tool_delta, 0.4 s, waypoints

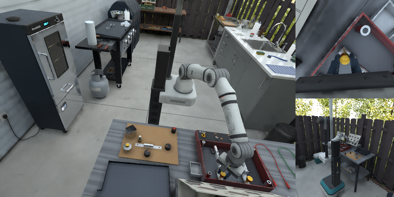R 453 799 386, 0 100 -1, -62 1 79, 25. Base. Camera 1726, 4 63 78, 100 -7 0

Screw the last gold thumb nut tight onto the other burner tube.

R500500506500500500475 B500500500
